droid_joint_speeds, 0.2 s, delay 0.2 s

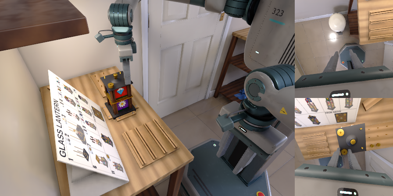R joints 95 61 -100 118 90 -84 72, 520 -334 191, 0 0 -100, -25 -97 0, 32. L joints 88 38 -94 138 85 -88 103, 407 140 178, 0 0 -100, 6 -100 0, 46. Torso joints 756. Base. Camera 719 265 630, -33 -67 -66, -90 45 -1

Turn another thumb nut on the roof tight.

[0.00, 0.01, -0.03, 0.03, -0.05, 0.05, -2.09, 0.75, -0.02, 0.00, -0.02, 0.00, -0.03, 0.01, 0.00, 0.64, 0.012, 0.000, 0.000, 0.00]
